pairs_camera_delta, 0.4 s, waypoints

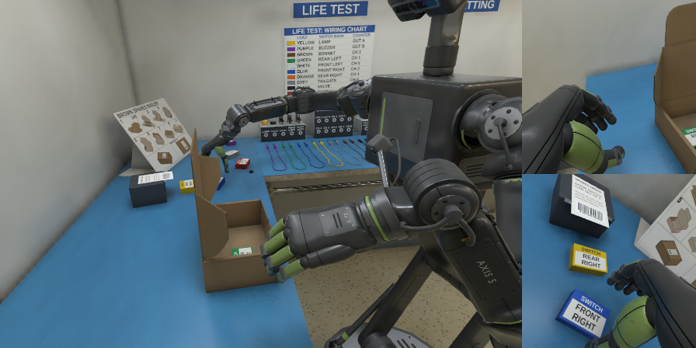R -175 -18 1125, 4 93 37, -98 -3 19, 81, tips 15 -1 125, 21 95 126, 4 95 125, -12 95 122, -28 96 107. L 42 122 460, -31 63 71, 94 11 32, 30, tips 15 -24 124, 21 -70 126, 4 -69 125, -13 -69 121, -27 -72 109. Base. Camera 1365, -4 -93 -38

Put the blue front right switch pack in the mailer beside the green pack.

R: position x=+0 y=+6 z=-2 rotation rx=+0.2 ry=-0.1 rz=+0.1 grip=-13 thumb thumb_x=+0 thumb_y=+9 thumb_z=+0 index index_x=+0 index_y=-10 index_z=+0 middle middle_x=+0 middle_y=-12 middle_z=+0 ring ring_x=+0 ring_y=-12 ring_z=+0 little little_x=+1 little_y=-10 little_z=+3 | L: position x=+0 y=+1 z=-1 rotation rx=+0.1 ry=+0.0 rz=-0.1 grip=+1 thumb thumb_x=+0 thumb_y=+0 thumb_z=+0 index index_x=+0 index_y=+1 index_z=+0 middle middle_x=+0 middle_y=+1 middle_z=+0 ring ring_x=+0 ring_y=+0 ring_z=+0 little little_x=+0 little_y=+0 little_z=+0
